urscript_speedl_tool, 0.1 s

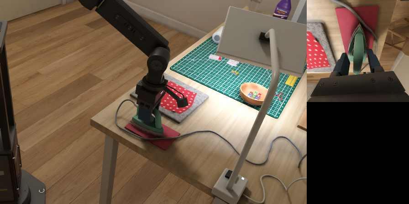R 86 655 809, 0 100 0, -41 0 -91, 49. Camera 717, 9 60 79, 99 -15 0

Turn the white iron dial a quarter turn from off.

speedl(in_tool([0.008, 0.005, 0.044, 0.00, 0.00, 0.00]), a=5)
rq_move(122)
